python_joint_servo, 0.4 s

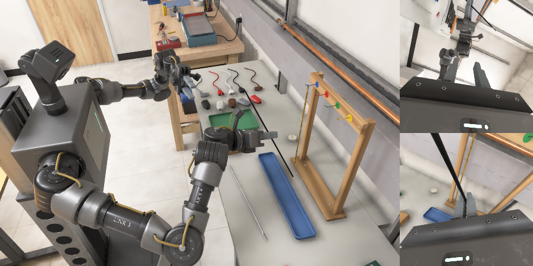R joints 69 30 -43 106 -52 -58 -115, 719 -160 1053, 94 22 -24, 32 -80 51, 4. L joints 58 32 -16 124 -62 4 12, 494 73 1119, 25 -97 -5, 19 -1 98, 35. Torso joints 597. Camera 426 -821 1656, 7 77 -64, 98 -16 -8
right.servo_j([1.204, 0.531, -0.755, 1.852, -0.913, -1.008, -2.003])
right.gripper.move(0.004)
left.servo_j([1.005, 0.558, -0.283, 2.169, -1.088, 0.063, 0.212])
left.gripper.move(0.035)
torso.move(0.597)

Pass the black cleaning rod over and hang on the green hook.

right.servo_j([1.223, 0.456, -0.664, 1.692, -1.106, -1.077, -1.700])
right.gripper.move(0.000)
